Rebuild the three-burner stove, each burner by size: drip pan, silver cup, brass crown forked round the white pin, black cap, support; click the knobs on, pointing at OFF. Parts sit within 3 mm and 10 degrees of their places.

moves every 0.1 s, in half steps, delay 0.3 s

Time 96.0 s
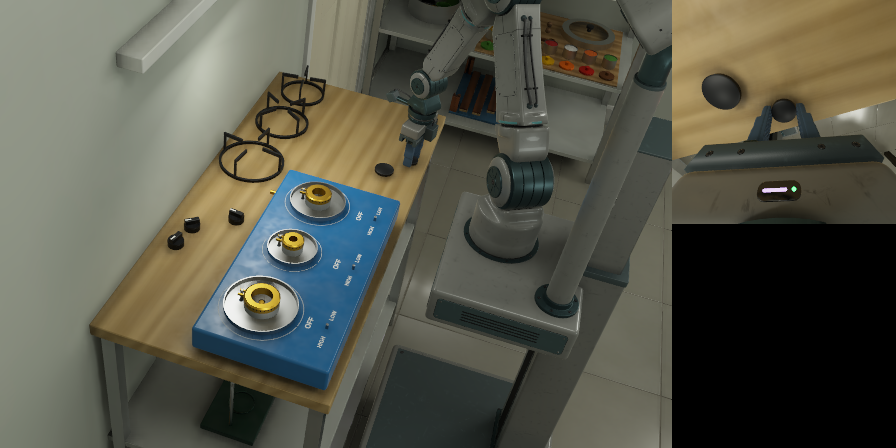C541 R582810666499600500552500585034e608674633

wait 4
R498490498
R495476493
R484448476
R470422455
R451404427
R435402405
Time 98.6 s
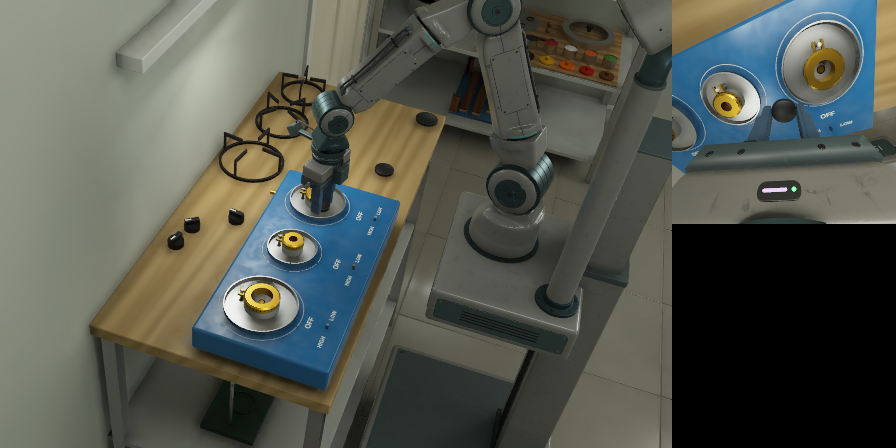C541 R520780572501600500554500584034e585666594

R477510468
R491512487
R498508498
hold
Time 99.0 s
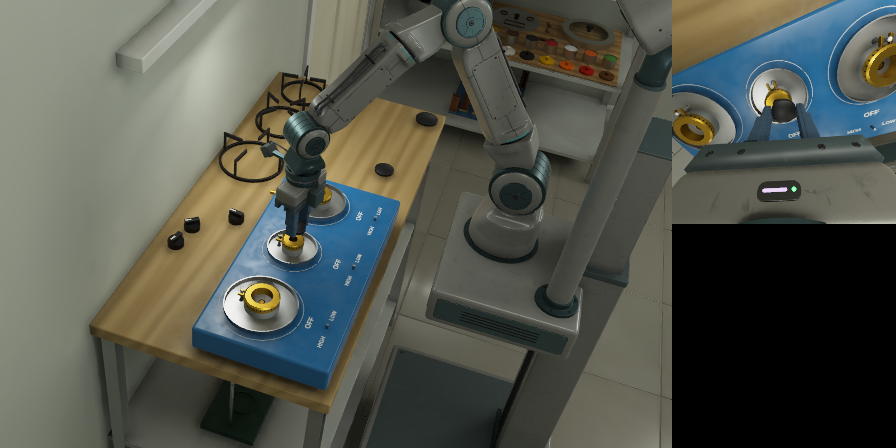C541 R511781559501600500554500584034e576670591

R500500500
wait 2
R500502500
R500504500502500502500
R500506500
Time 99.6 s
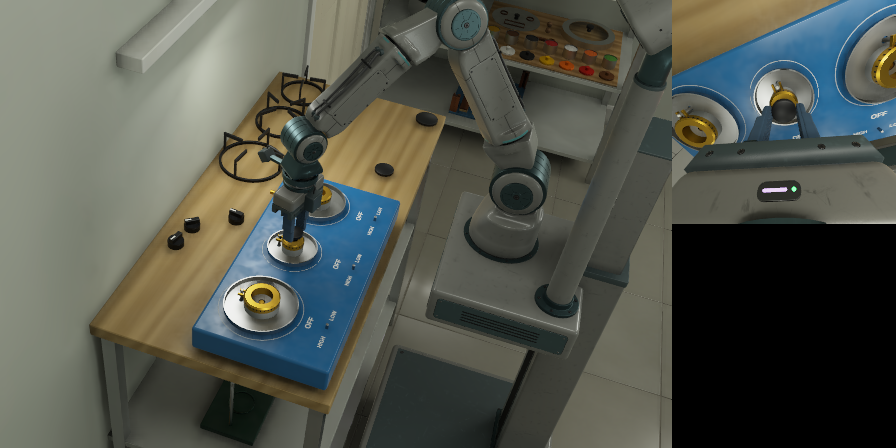C541 R511782558500600499554500584034e574672590

R500508500
R500508502
R500508502
R502508500
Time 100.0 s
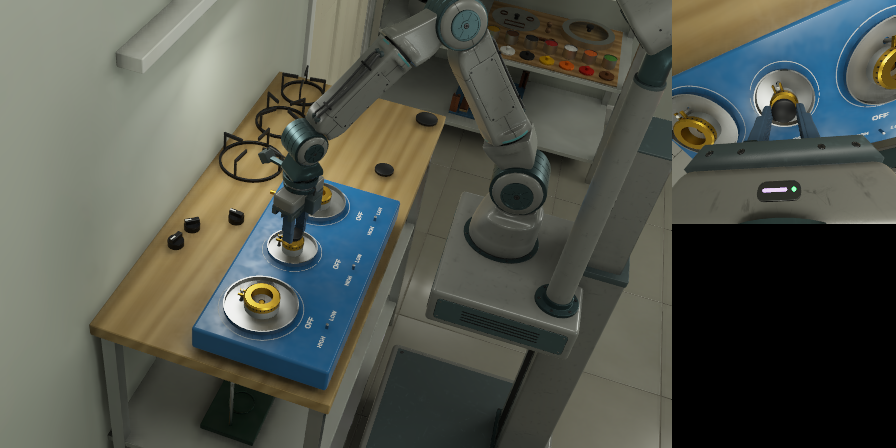C541 R511783558499600500554500584034e573672590

R502508500
R500506500
hold
hold
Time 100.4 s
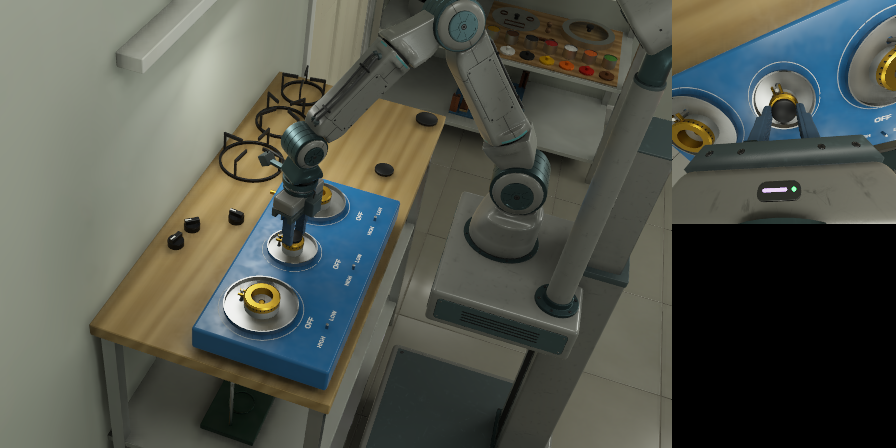C541 R511785558499600500554500584034e572672590

R500500500500500500525
hold
R500500500
hold
R500494500
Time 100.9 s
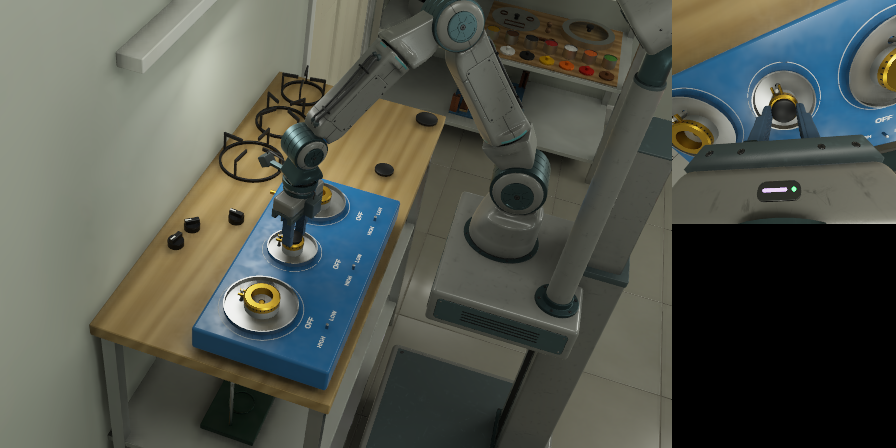C541 R511786558500600500554500584059e572672590

R500484500
R502476504
R507474511
R517480530
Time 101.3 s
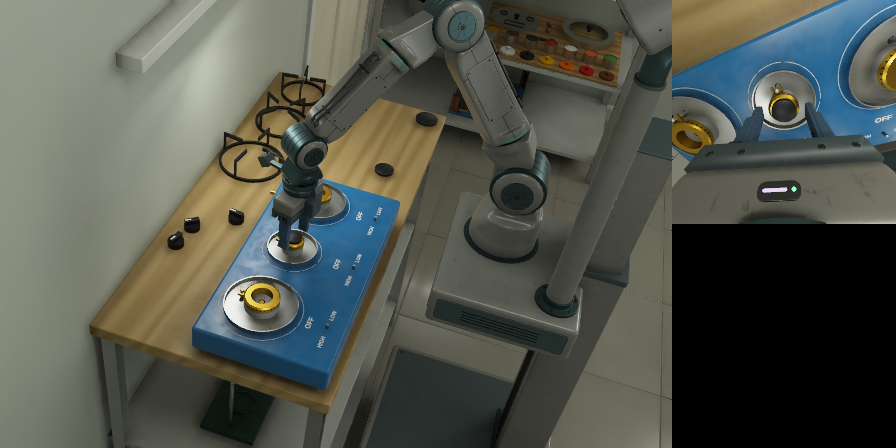C541 R511784558499600500554500584059e573672590

R531490553
R547496579
R559498598
R566500611
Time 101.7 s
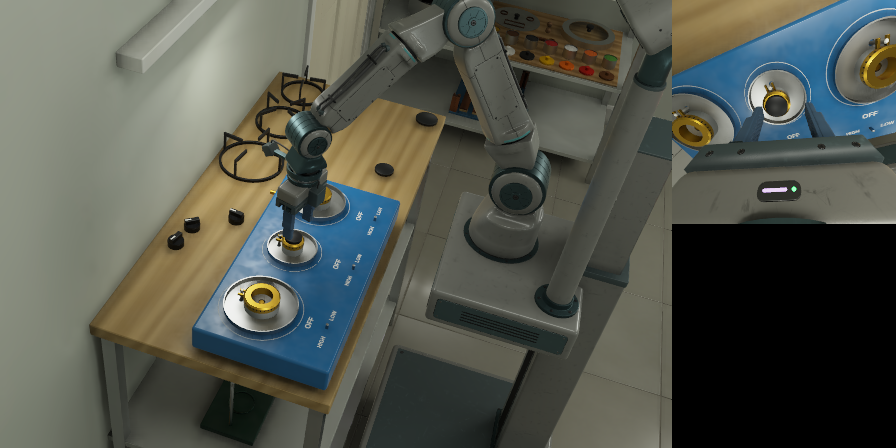C541 R514780564499600500554500584059e579669592

R567500615
R567500617500500498500e560482522
R569500617
R569500617
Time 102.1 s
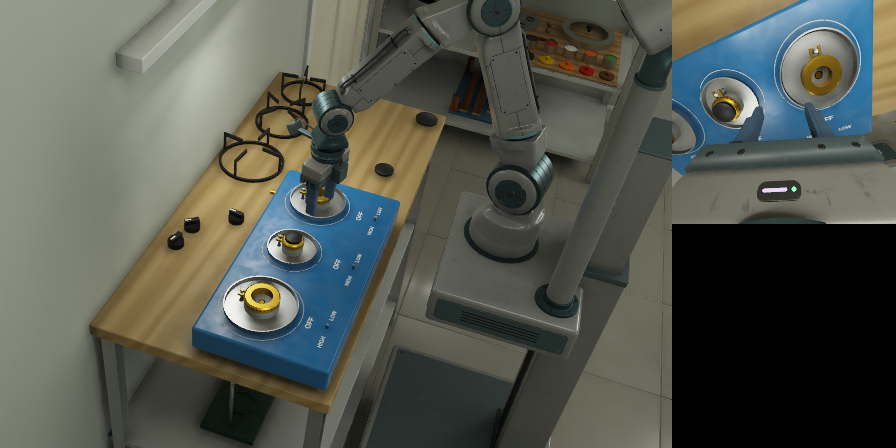C541 R526780586499600500554501584059e592663596

R569500615
R569504617
R569512617
R567526617
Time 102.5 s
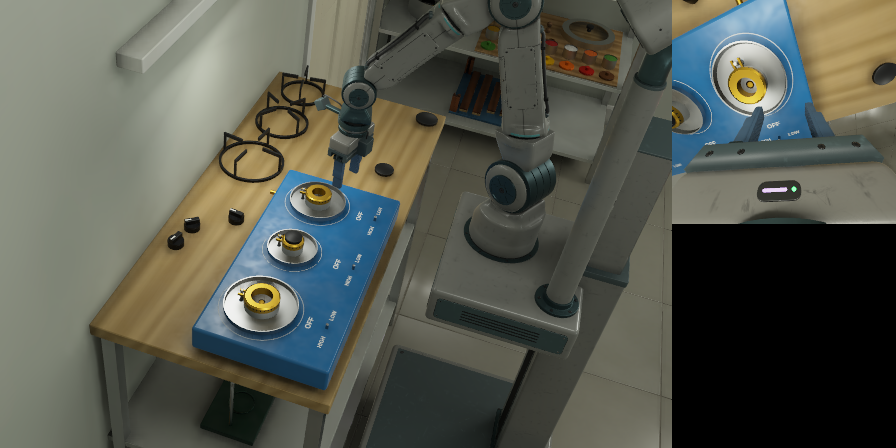C541 R540780610500600500554500584059e603661598

R567542615
R564558611
R559568600
R547568579500500498500
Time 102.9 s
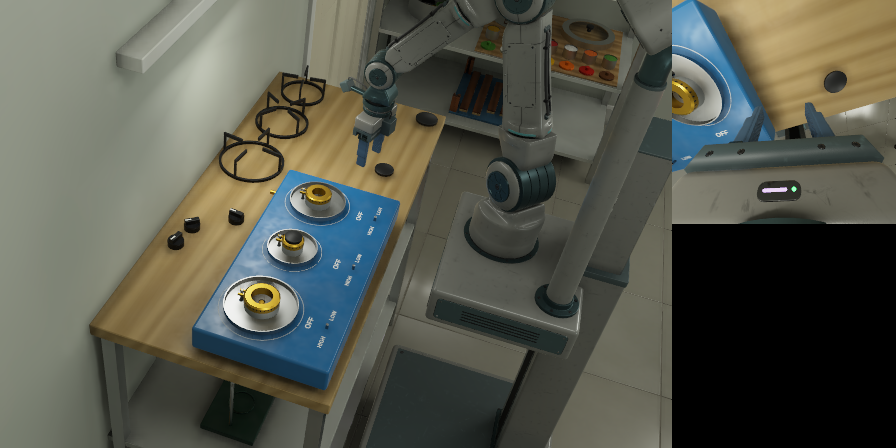C541 R554785635500600500554501584059e606662606

R531560553e493532568
R515542530e496524546
R507524513e496512522
Re493504505
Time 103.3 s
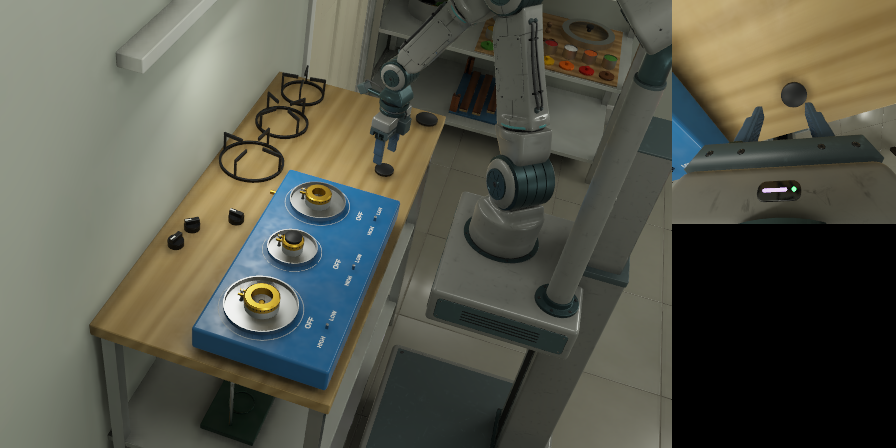C541 R563797651500600499554501584059e605667619

R500502500
R500500500
hold
hold
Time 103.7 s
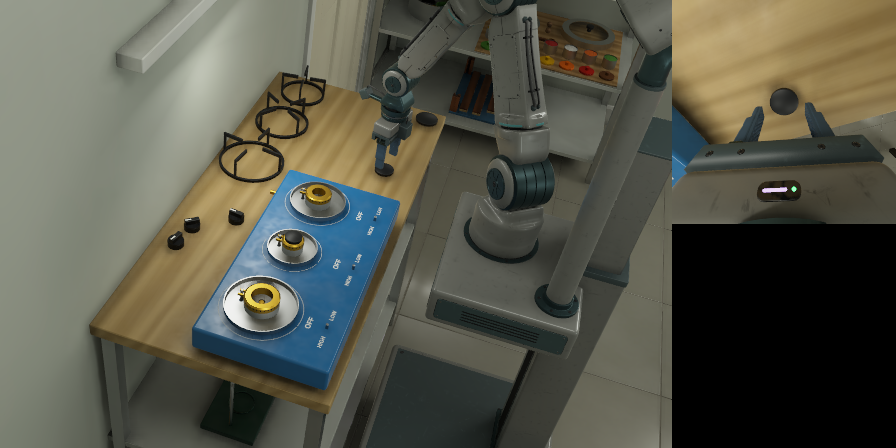C541 R565802653500600500554500584059e604670625

R500502500
R500508500
R500518500
R500526500500500502500
R500530500
R500528500
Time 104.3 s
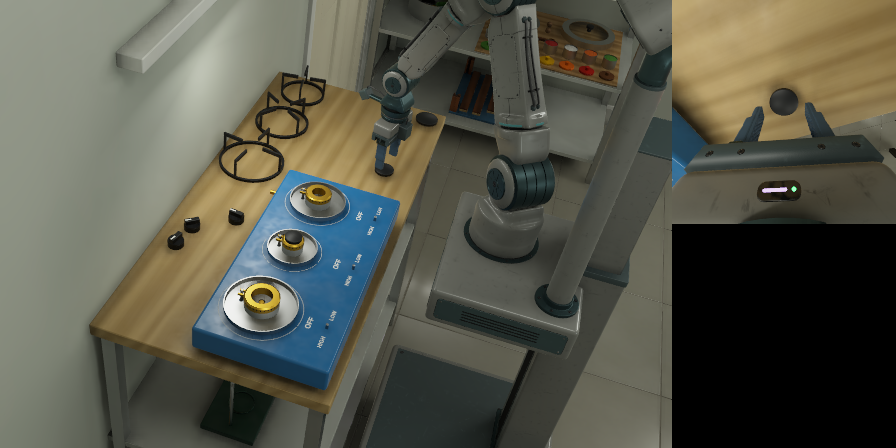C541 R565803653500600500554500584059e602671626

R500520500
R500510500
R500504500
hold
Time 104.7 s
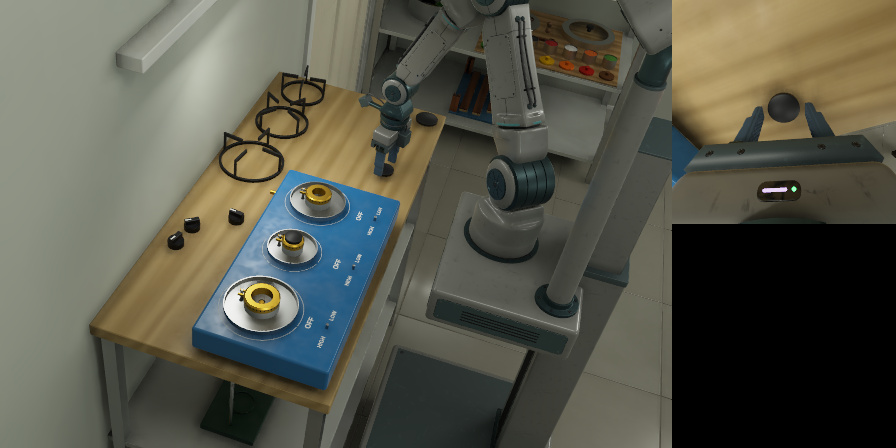C541 R565809653500600500554501584059e600674629

hold
hold
R500500500500500500460
R500500500500500500460
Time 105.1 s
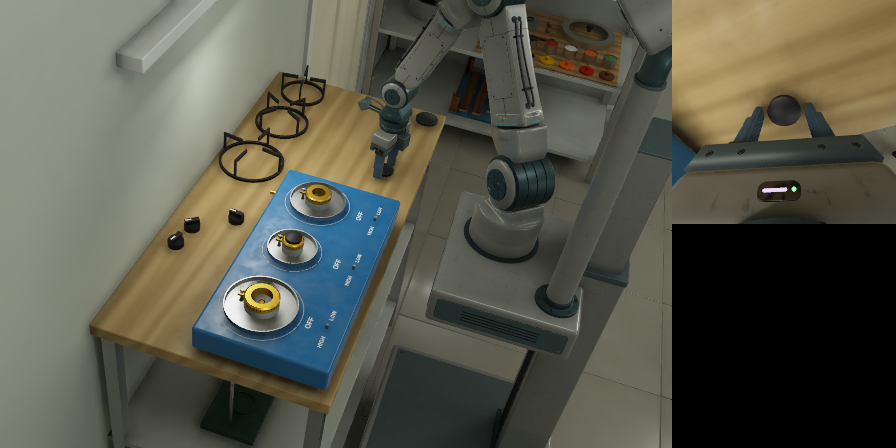C541 R565810653500600500554500584059e599674630

R500500500500500500460
R500500500500500500490
R502500500500500500490
R502500500500500500490
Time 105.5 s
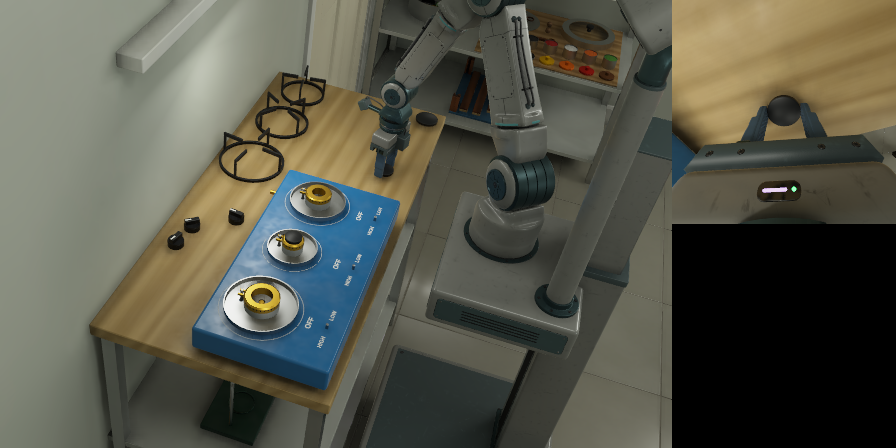C541 R565810653500600500554501584046e599674630

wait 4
R498492500
R496480498
R491454487
R482428474
R462410452
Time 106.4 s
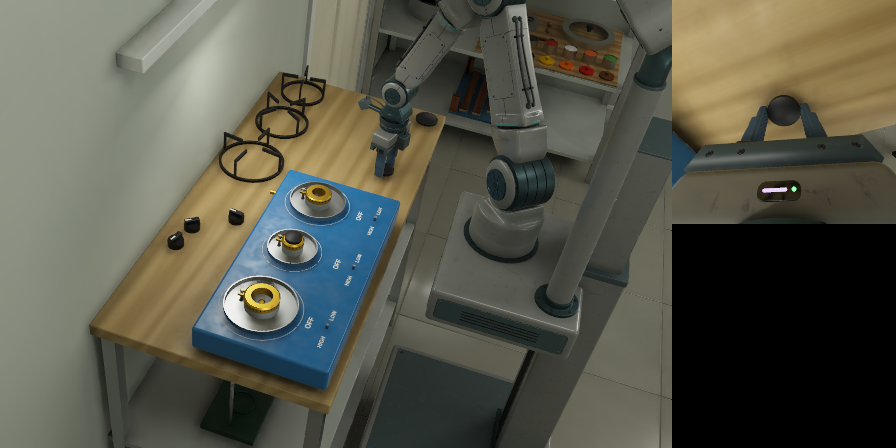C541 R565809653500600500554501584046e600674630

R444408430
R430414411
R423426398500500500500
R418452394
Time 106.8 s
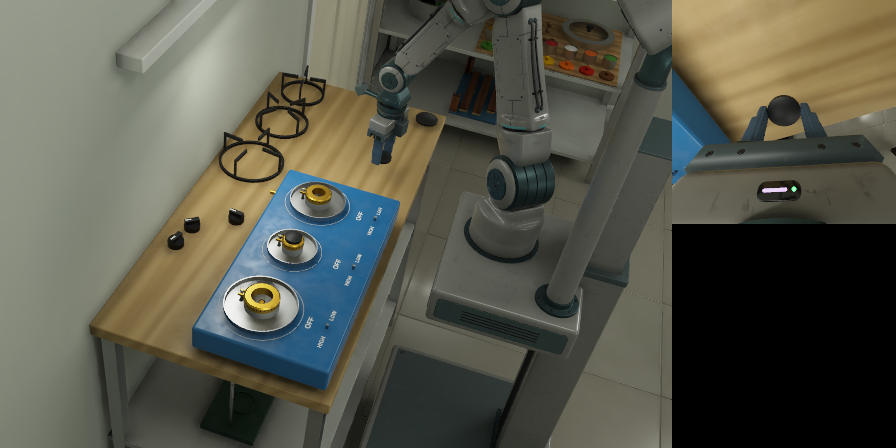C541 R558791644500600500554500584046e605665614

R416478393
R418494396
R419498398
R427500405500500500500e454514500
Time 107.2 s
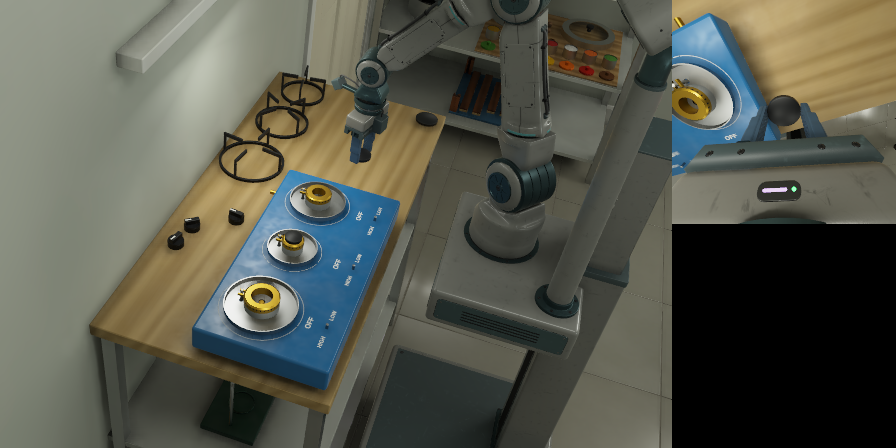C541 R542781622500600500554500584046e602662602

R436500417
R453500441
R471502463
R488506483
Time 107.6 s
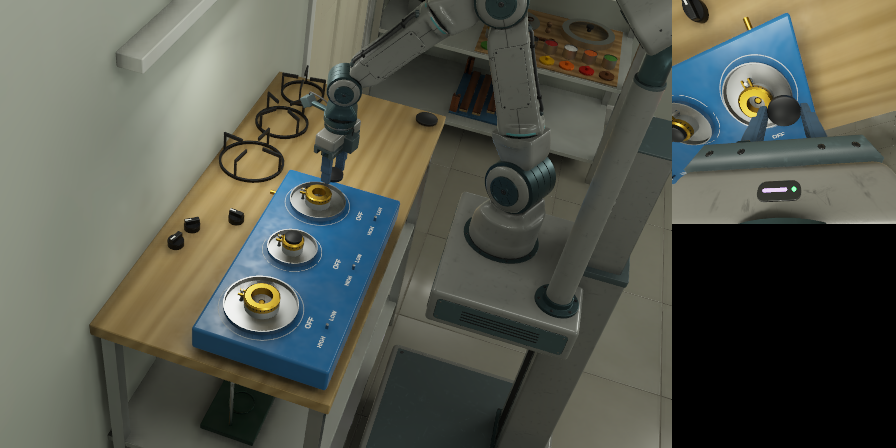C541 R528781604500600501554499584046e595664601

R496510496
R500508500
hold
hold
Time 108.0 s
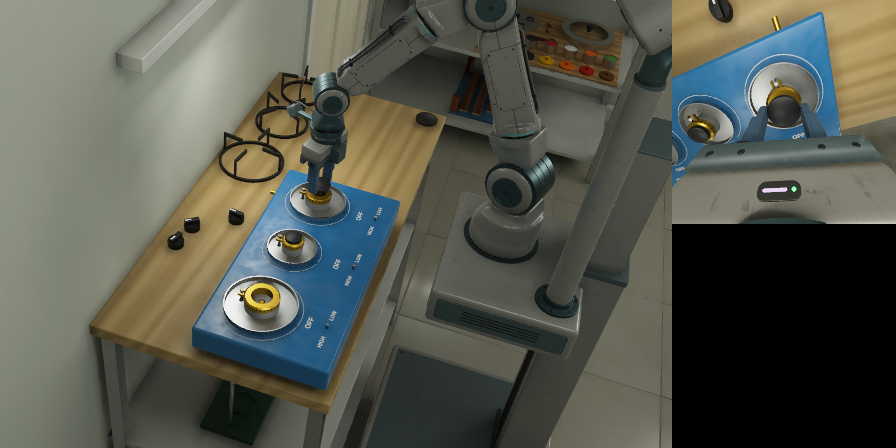C541 R523782597500600500554500584046e589666601

hold
R500500500
R500504500
R502506500498500500500
R502508500
R500508500
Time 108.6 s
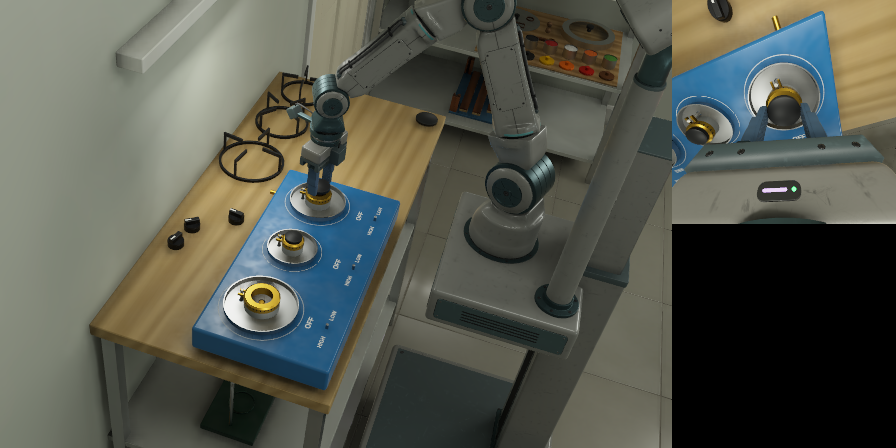C541 R523783597500600500554500584046e589666601

R500508500
R500508500
R500506500
R500504500
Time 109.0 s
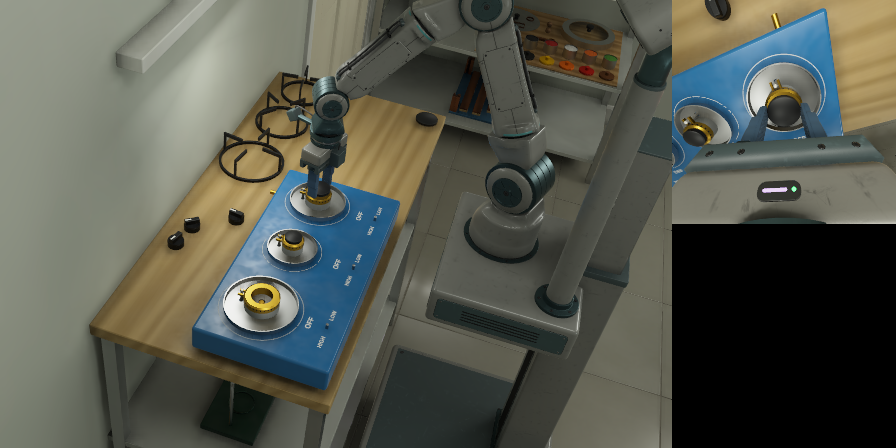C541 R523784597500600499554500584046e588666602

R500502500
hold
hold
R500500500500500500524
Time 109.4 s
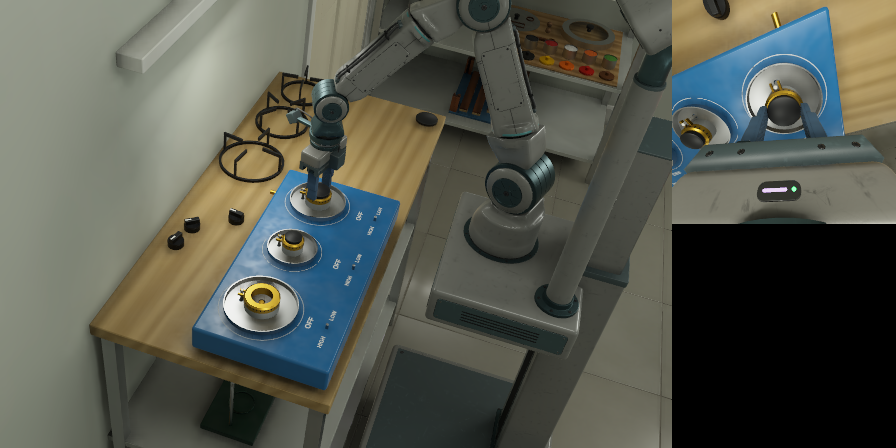C541 R523785597500600499554500584046e587667602

hold
hold
hold
R500498500
R500490500
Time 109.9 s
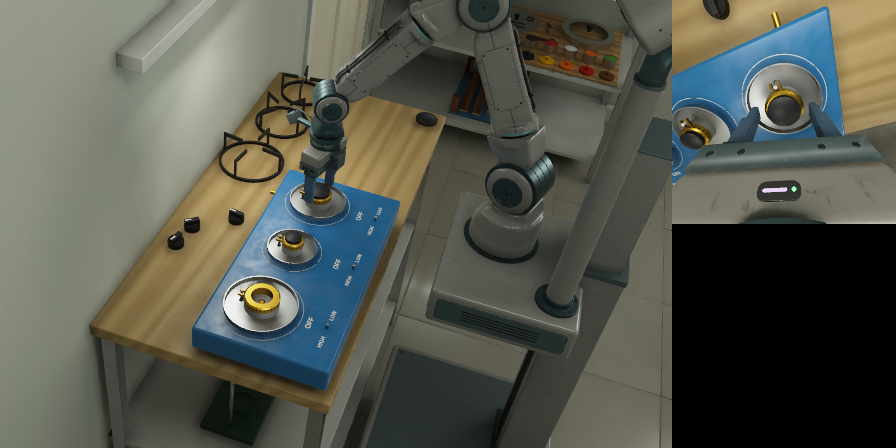C541 R523786597500600499554500584070e587667602

R502478502
R505472509
R512472517
R526482541
R540494562
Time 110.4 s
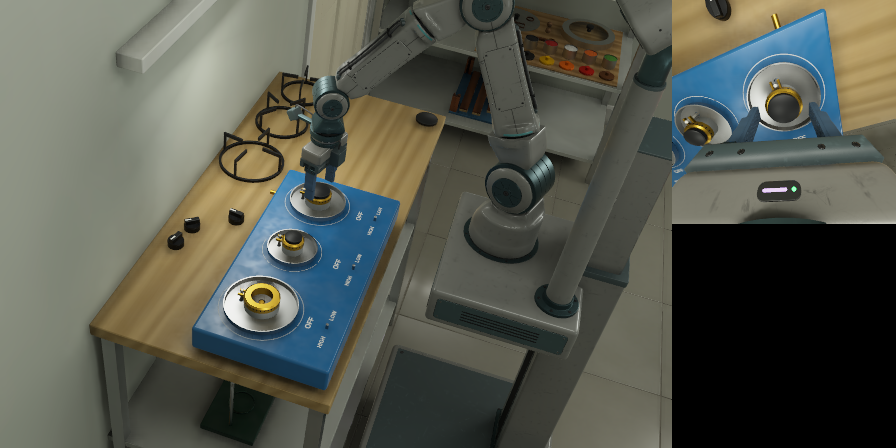C541 R523782598500600499554501584070e589666601

R556500588
R566500603
R574498612
R574500612
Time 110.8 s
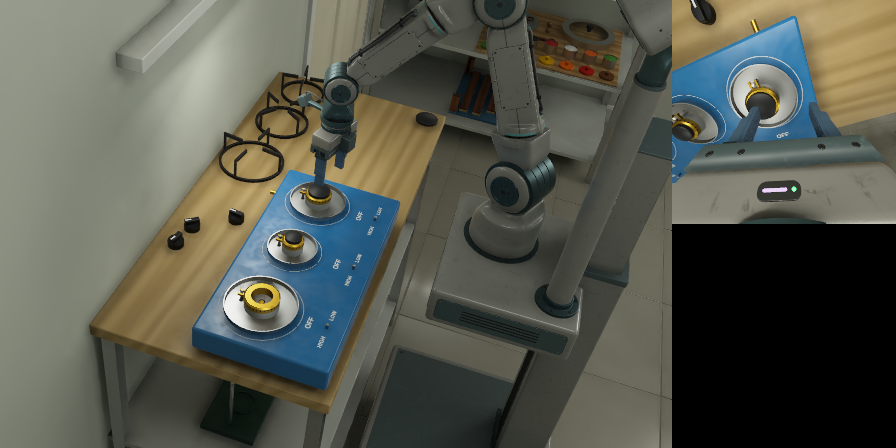C541 R531780610500600499554501584070e596663602

R573500614502500500500
R573500614e533500529
R575500614
R575500614
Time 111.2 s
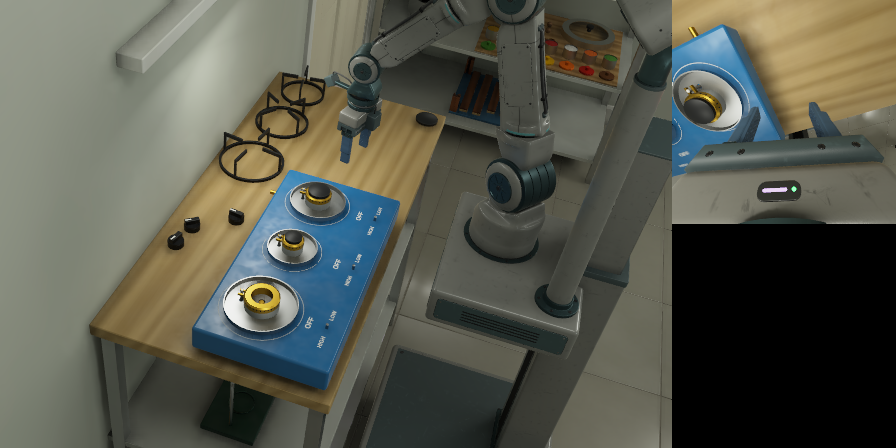C541 R545780633500600499554501584070e604662605

R573500614
R573500614
R573500614
R573502614
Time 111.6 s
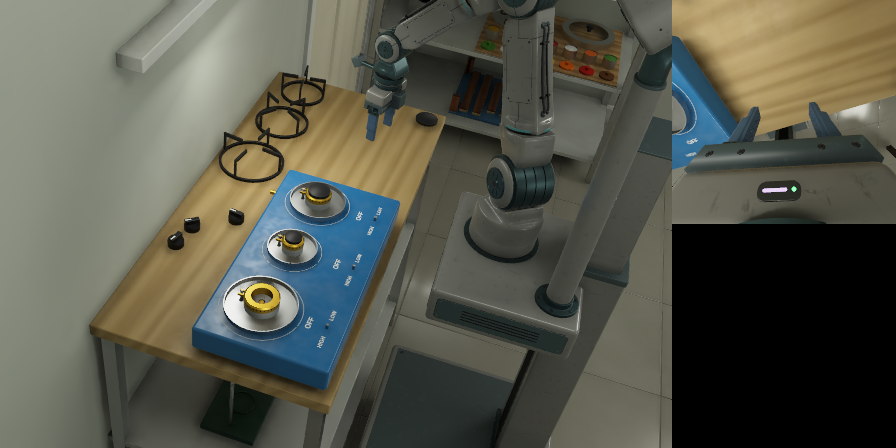C541 R561780657499600500554501584070e610663613

R573508614
R573520614
R573538614e529544579
R572554611
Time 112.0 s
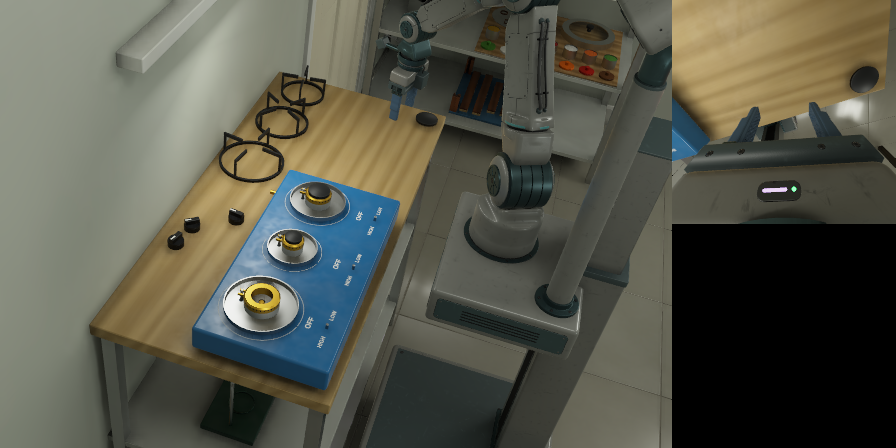C541 R575780681499600500554501584070e614667624

R566566603
R558570588
R540564562
R524552541
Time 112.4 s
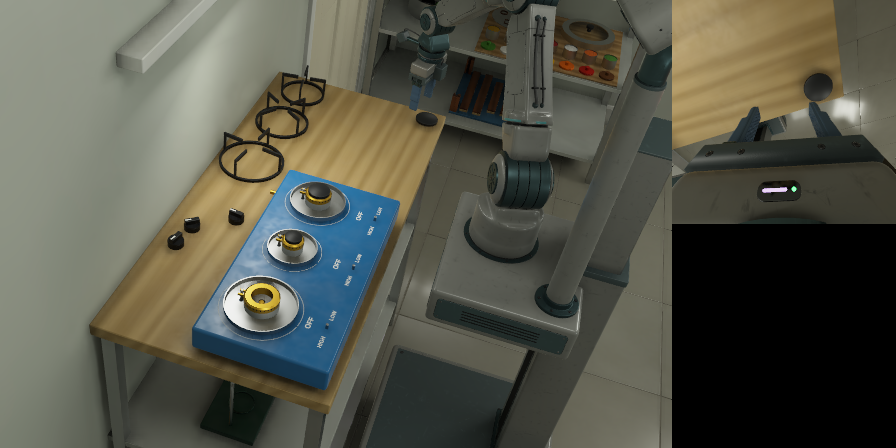C541 R590790704499600499554501584070e619678641

R510532519
R503516506
hold
hold
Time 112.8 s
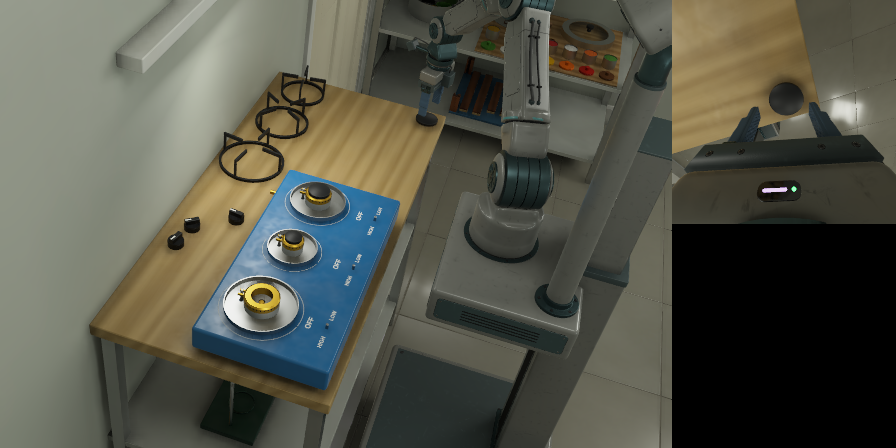C541 R596801714499600500554501584070e621687651

hold
R500502500
R500508500
R500518500
R498526500
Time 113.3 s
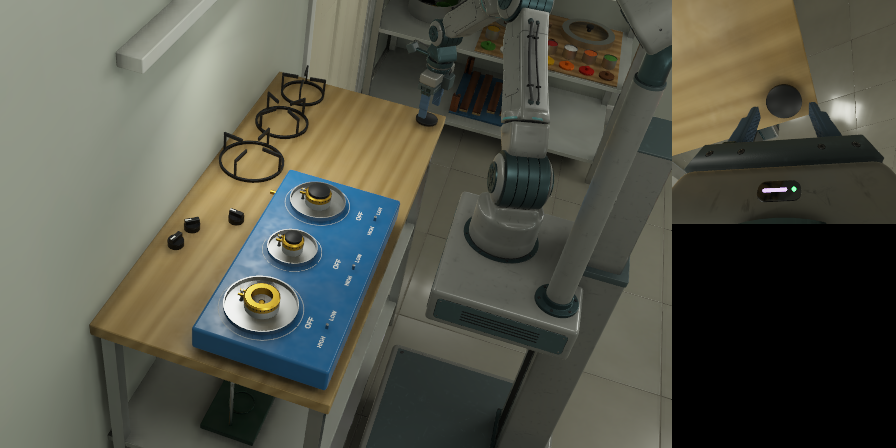C541 R596802714499600500554500584070e621687651

R498530500
R500528500
R500520500
R500512500
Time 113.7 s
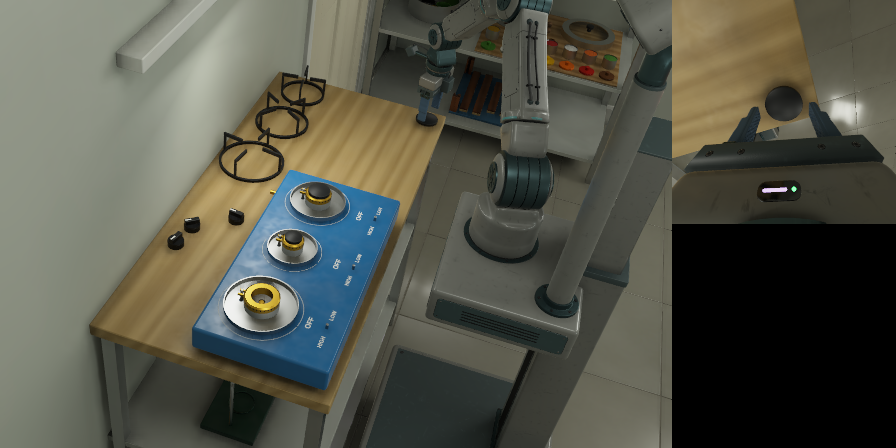C541 R596806714499600500554500584070e621690653

hold
hold
hold
R498498500500500500460
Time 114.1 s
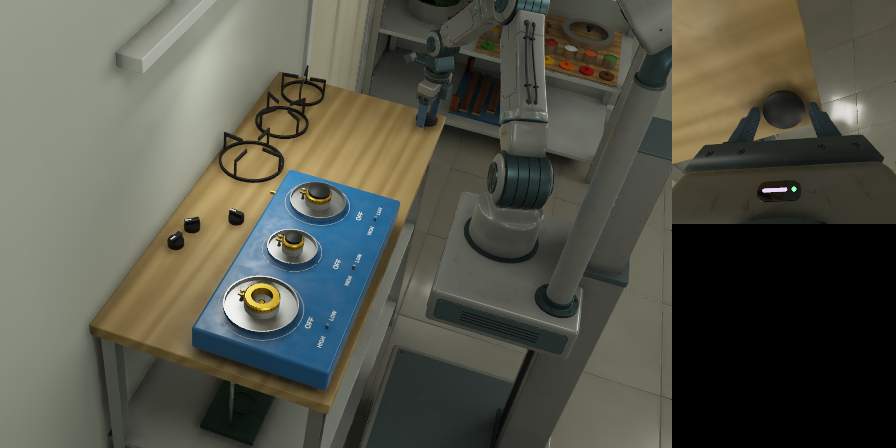C541 R596810714500600500554500584070e620691654

R498500500500500500460
R500500500500500500460
R500500500500500500490
R500500500500500500490
R500500498500500500490
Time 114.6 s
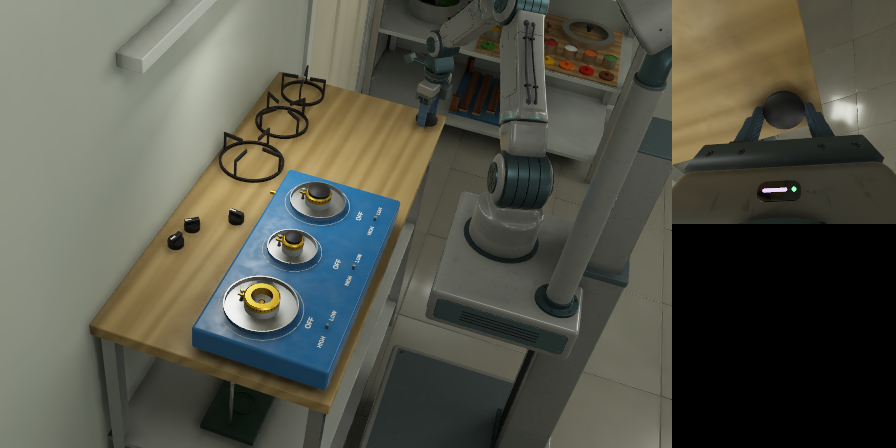C541 R596810714499600500554500584059e620691654

hold
hold
R500500500
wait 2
R498490498
R497476492
R486446475
R475420451
R457402422
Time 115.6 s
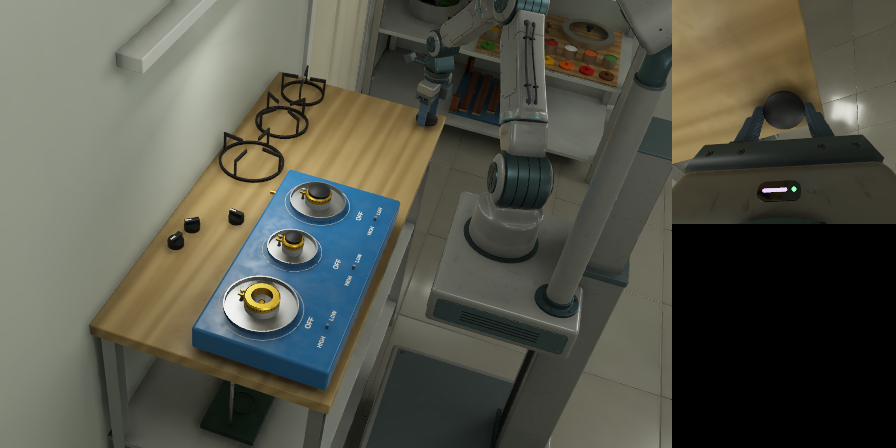C541 R596808713499600500554500584059e620690653

R446400396
R439410380e486424392
R434424373e488436394
R434454371
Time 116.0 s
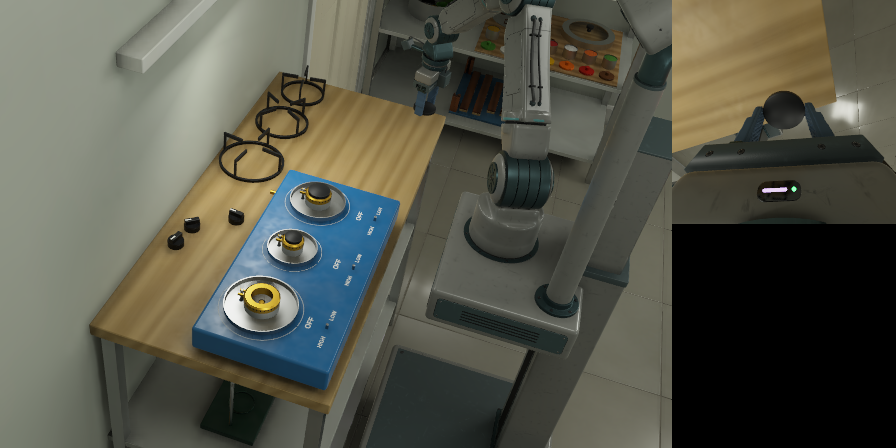C541 R590792701499600500554500584059e619680643

R432480371
R432496371
R434498371
R434498371
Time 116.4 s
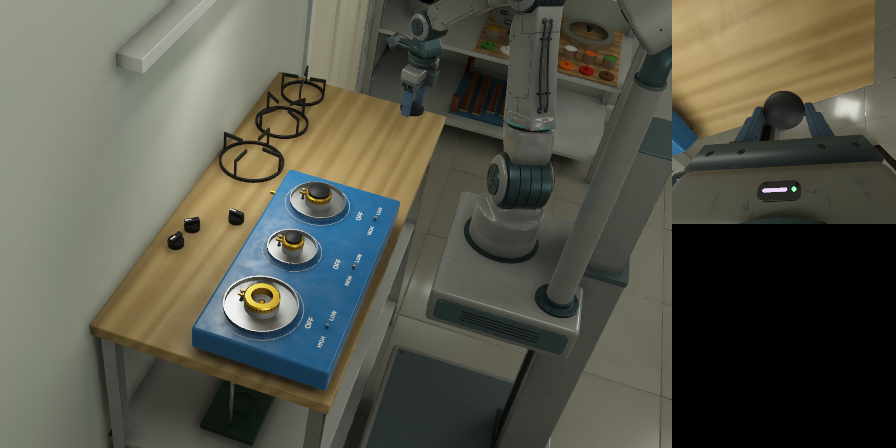C541 R575779672500600500554500584059e615664617

R434500373
R434500373
R432500373
R432498373
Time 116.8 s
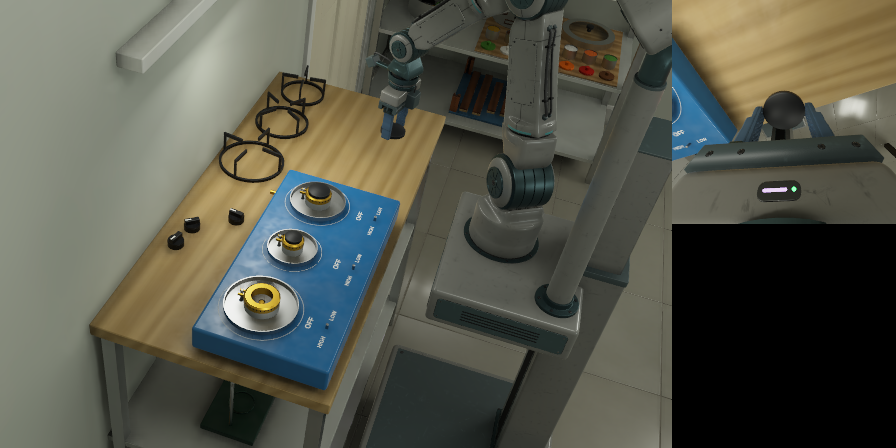C541 R562779645500600500554500584059e611660604

R434498373
R434500373
R432500371e468506497
R430500373
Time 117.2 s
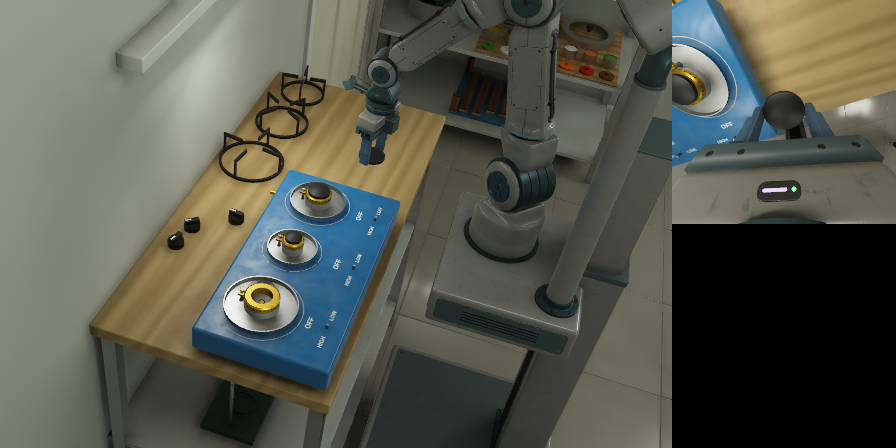C541 R550779622500600500554500584059e609659598

R432498375
R432500373
R432500371
R432500373
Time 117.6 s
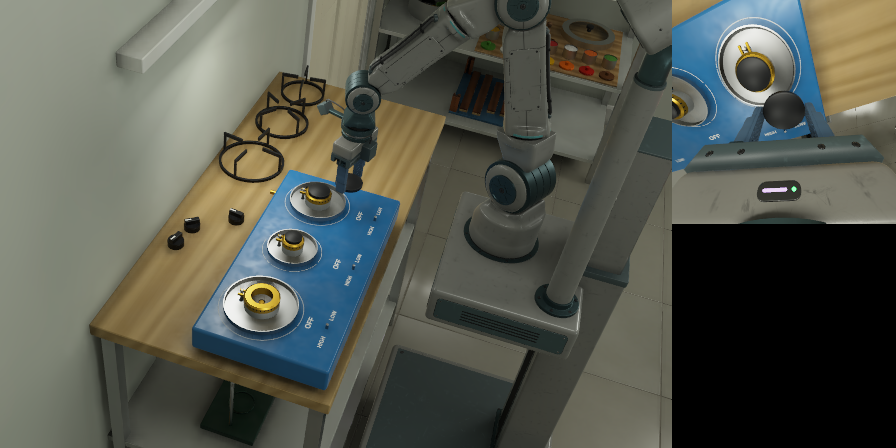C541 R535779592500600500554500584059e600661595

R434500373
R434498373e420534478
R434498373e418540472
R434500373
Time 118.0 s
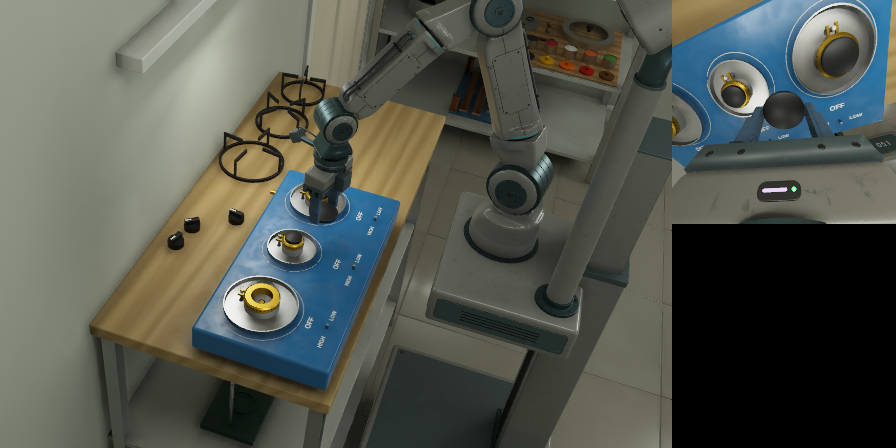C541 R522779566500600500554500584059e585666592

R436500373
R438500377
R441500386
R453504409
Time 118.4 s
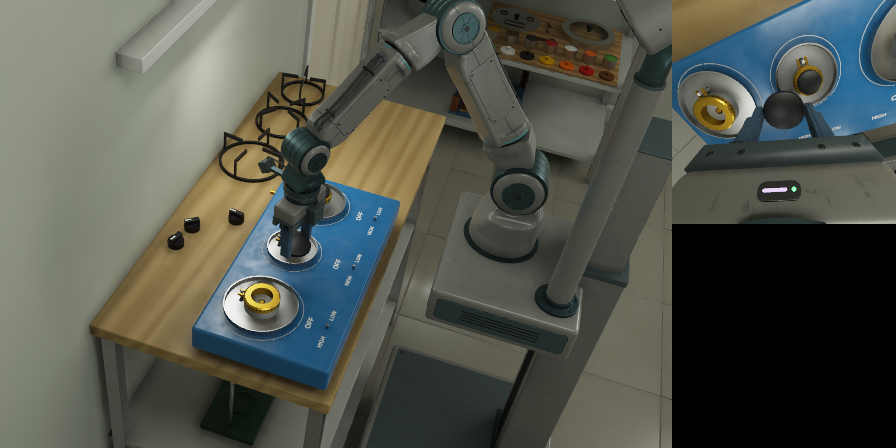C541 R508779539501600500554500584059e568675584

R466510434
R481514466e473528483
R491514487
hold
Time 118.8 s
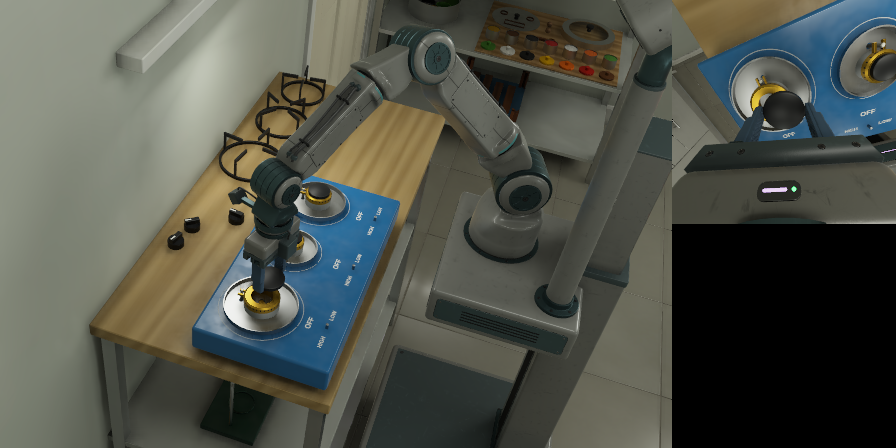C541 R499780519500600500554500584059e557684572

R500500500
hold
hold
hold
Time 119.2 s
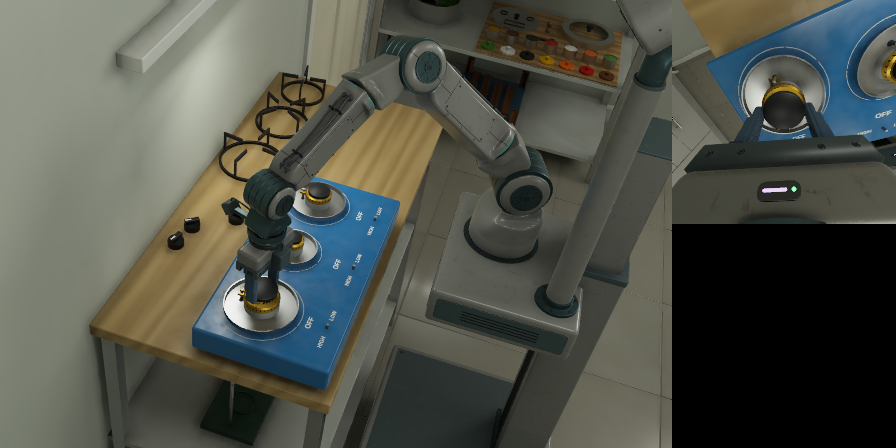C541 R498782517500600500554500584059e555686572

R502502500
R502504500
R500506500
R500506500
R500508500
R500508500
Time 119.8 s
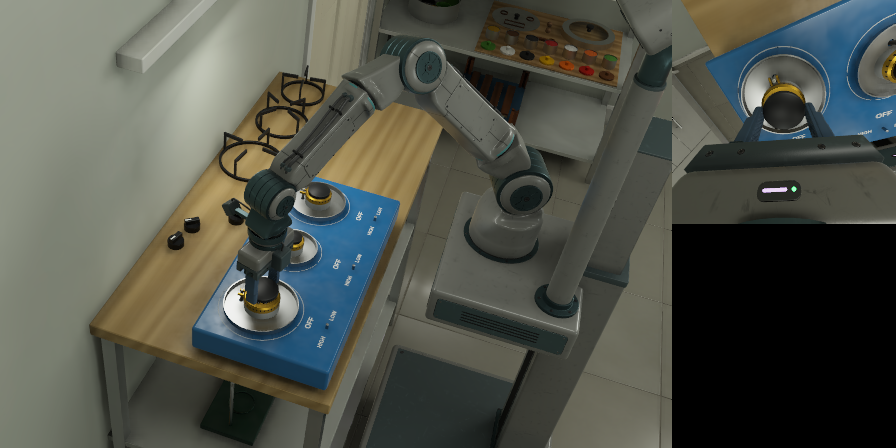C541 R498783517500600500554500584059e555687572

R500508500
R500506502
R502504502
hold
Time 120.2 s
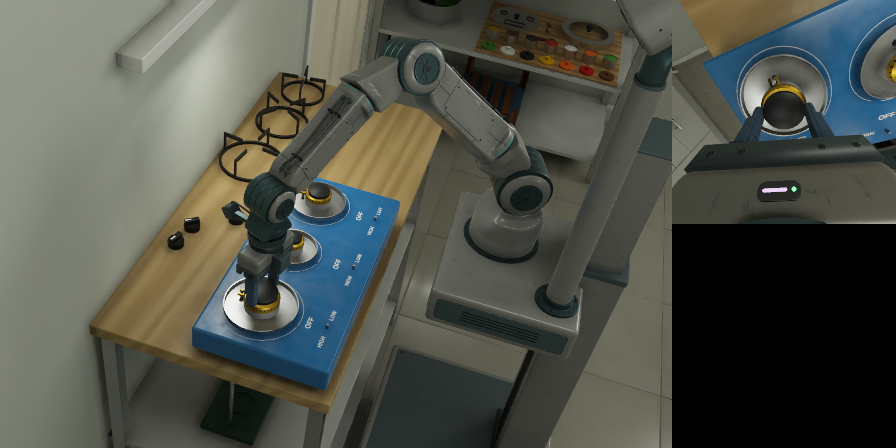C541 R498784517500600500554500584059e555687572

hold
hold
R500500500500500500512
hold
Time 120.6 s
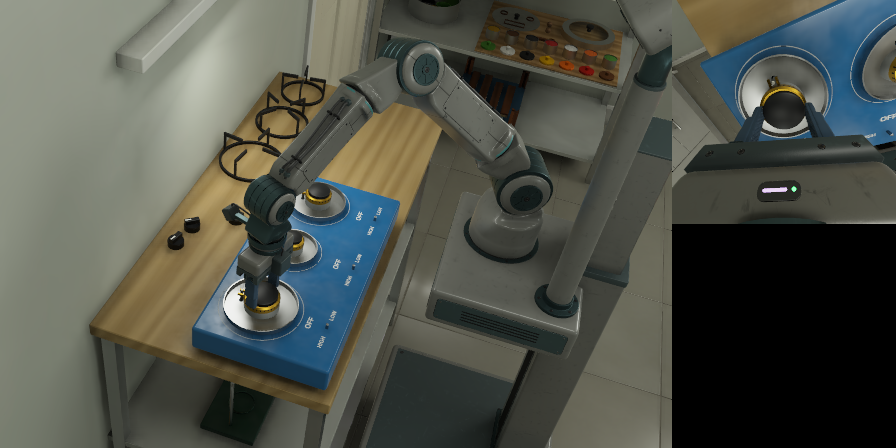C541 R498785517500600500554500584059e554687572

hold
hold
R500494500
R500482500
R499474506
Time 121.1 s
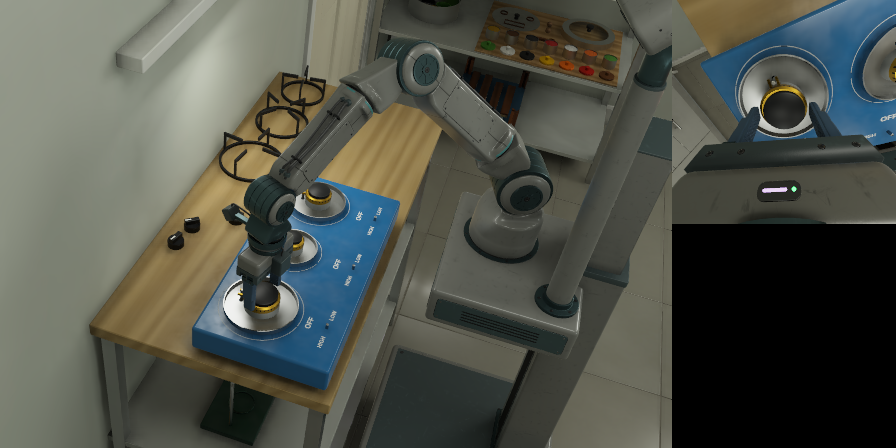C541 R498785517500600500554500584071e554687572

R500474516
R502480536500502500500
R504490565500504500500
R505498597500506500500
